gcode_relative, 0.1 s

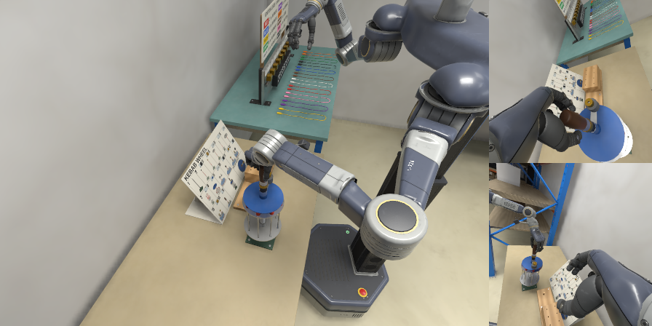R 331 -291 1372, 0 42 -91, 79 55 26, 56, tips 15 11 124, 24 82 125, 7 82 126, -10 40 66, -21 39 60. L 470 125 1124, 0 1 -100, -27 96 1, 36, tips 15 -21 124, 23 -73 126, 6 -73 125, -10 -41 63, -22 -39 57. Base. Camera 474 711 1753, 7 -71 -71, -100 -6 -4

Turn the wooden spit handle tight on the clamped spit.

T1 G91 G1 X0.2 Y-0.3 Z-0.1
T2 G91 G1 X0.0 Y0.0 Z0.0 A0.1 B0.1 C7.5 S36.8
